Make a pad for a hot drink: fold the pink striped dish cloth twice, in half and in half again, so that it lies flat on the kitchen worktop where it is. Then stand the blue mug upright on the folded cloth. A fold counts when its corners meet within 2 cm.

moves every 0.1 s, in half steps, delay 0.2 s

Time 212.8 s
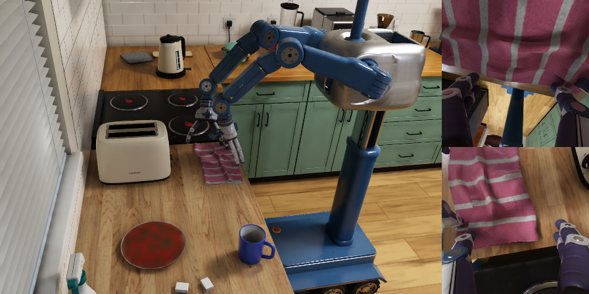C533 R488725612496589454401491492126t500425645i512574647m488574647e552617659 L518726591527596497468512594119t500569646i512432647m488433647e568614592

L507496505
Lt500499500
hold
hold
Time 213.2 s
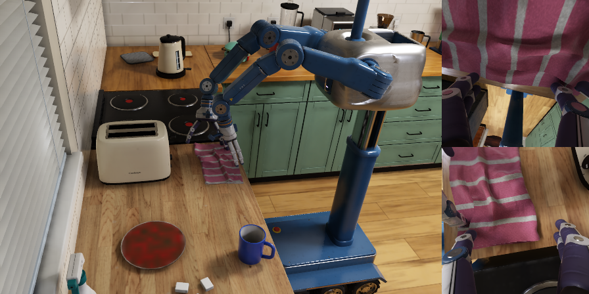C533 R488725612496589454401491492126t500425645i512574647m488574647e552617659 L518727591526597498468511594120t500570646i512432647m488433647e568614592

hold
hold
L507502503
L505508503
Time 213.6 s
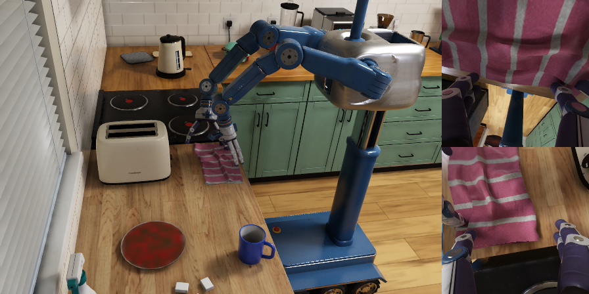C533 R488725612496589454401491492126t500425645i512574647m488574647e552617659 L518727591526596497468511594119t500569646i512432647m488433647e568614592

L505508503
hold
hold
hold
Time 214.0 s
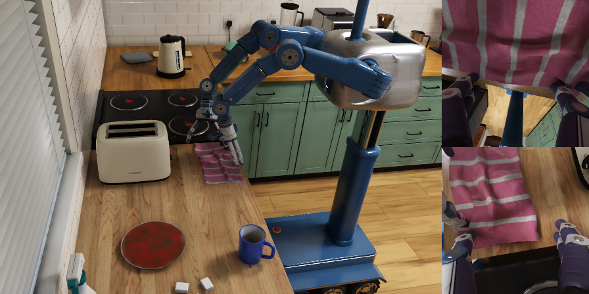C533 R488725612496589454401491492126t500425645i512574647m488574647e552617659 L518727591526597498468510594119t500569646i512432647m488433647e567615592

hold
hold
hold
R506500499
R504506499
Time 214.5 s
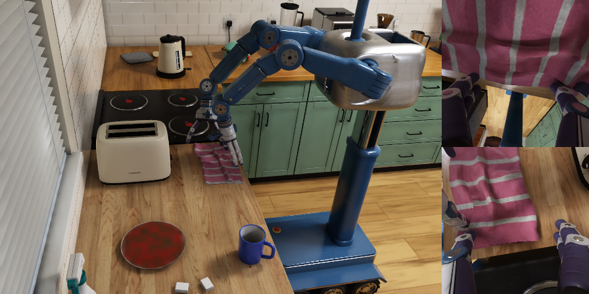C533 R488725612496589454401491492126t500425645i512574647m488574647e552617659 L517727591525597499468510594119t500569645i512432647m488433647e567615591

R504508499
R506508499
R508508498
R508510498
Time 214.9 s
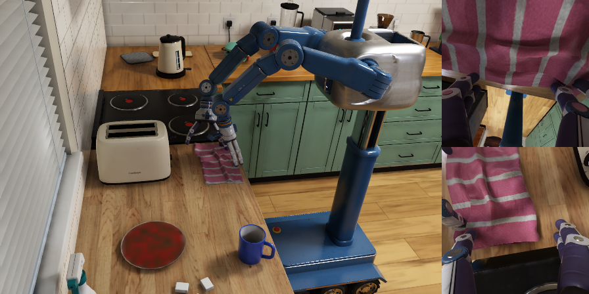C533 R487726612496589454401491492126t500425645i512574647m488574647e552619659 L517727591525597499468510594119t500569645i512432647m488433647e567615591

R508508498
R508496500 L505498503500500500500
Rt500501501
R508496498 L505498503500502500500
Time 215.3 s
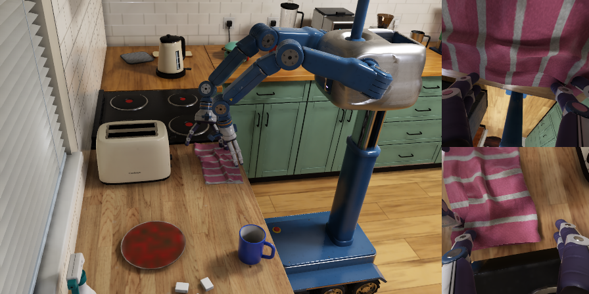C533 R488728612497589454401492492126t500425645i512574647m488574647e551621660 L517727591525597499468509594119t500569646i512432647m488433647e567615591

hold
hold
hold
R505498497
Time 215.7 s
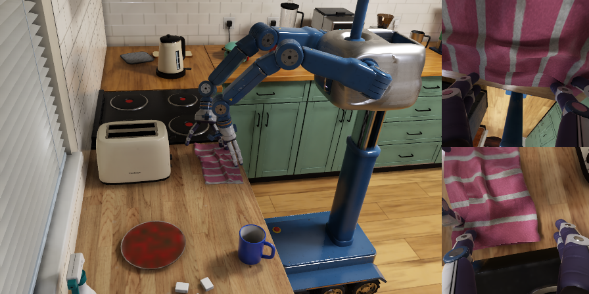C533 R487727612497589454401492492126t500425645i512574647m488574647e551620660 L517727591525597499468509594119t500569646i512432647m488433647e568614591

R502498498
R500500498
R496502499500500498500
R494502499
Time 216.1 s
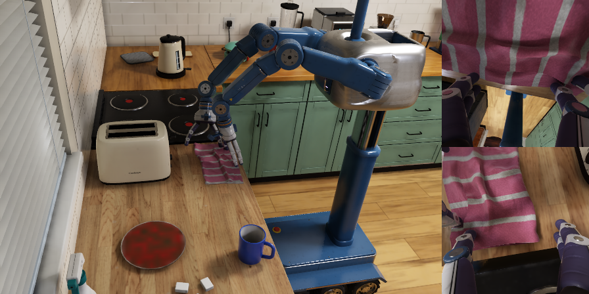C533 R487728612497589454401492491126t500424645i512574647m488574647e551621660 L517727591525597499468509594119t500569646i512432647m488433647e568615591

R494504501500500498500t500503502 Lt500501500
R500504502
R507506503502500498500t500504502
R513508505t500504501
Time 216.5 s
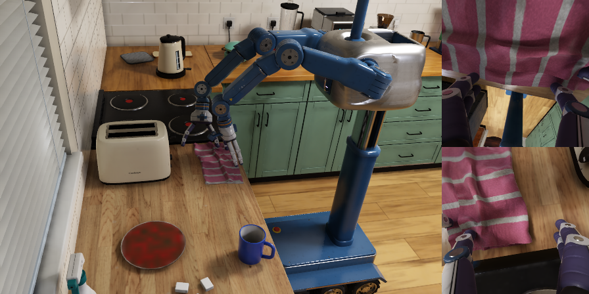C533 R482728611498589454401493492126t500423645i512574647m488574647e550627661 L517727591525597499468510594120t500570646i512432647m488433647e568615592

Lt500499500
R528510507499498496500
hold
R532512508501500494500
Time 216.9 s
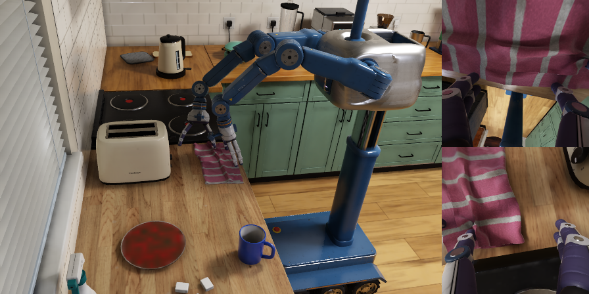C533 R479727610497589454401492491126t500426646i512574647m488574647e550629661 L517727591525597499468510594120t500570645i512432647m488433647e568615591

Lt500499500
Rt500499500
Rt500498499
R537506511 L505492503500504500500
R535488513501500496500 L501480506500510500500
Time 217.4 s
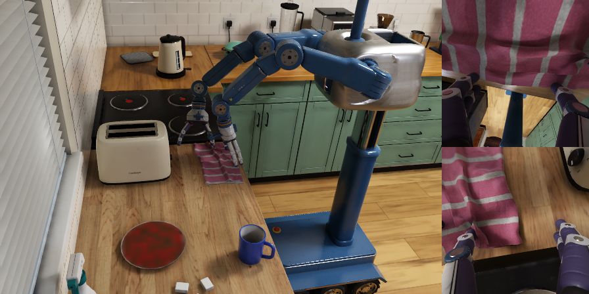C533 R479727610497589454401492492126t500426646i512574647m488574647e550629661 L517727591525597499468510594120t500569645i512432647m488433647e568615592

R533478514 L495470507500518498500
R528478515500500498500 L490472510498528498500
R521486514500502500500 L490484510499534496500
R513492512499504504500 L490494510498538492500
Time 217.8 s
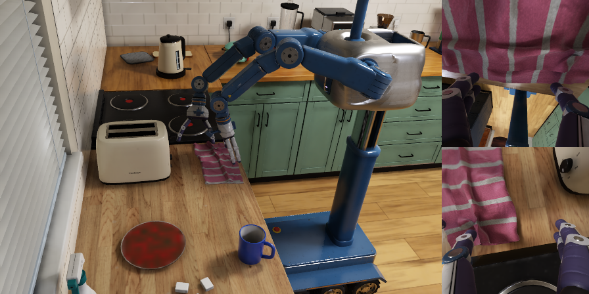C533 R478721611495589454401491492126t500425645i512574647m488574647e550624661 L516723591526596496477510597119t500569645i512432647m488433647e568614592

R512496508499504506500 L493500507500536492500
R509496504499504506500 L501504506500532492500
R511496504499504504500 L509504504500524492500
R515500503498502502500
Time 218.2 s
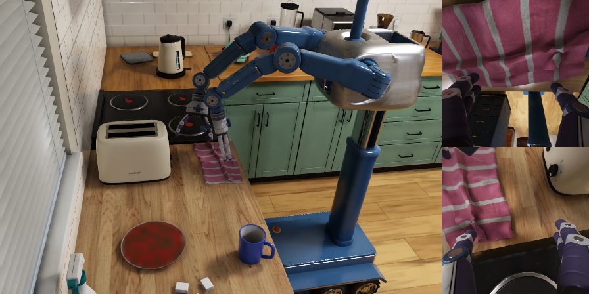C533 R476718612489588454401484495126t500425645i512574647m488574647e551619662 L511722593527595488503511599119t500569645i512432647m488433647e567619594

L524506499501504496500
L528506498
hold
hold
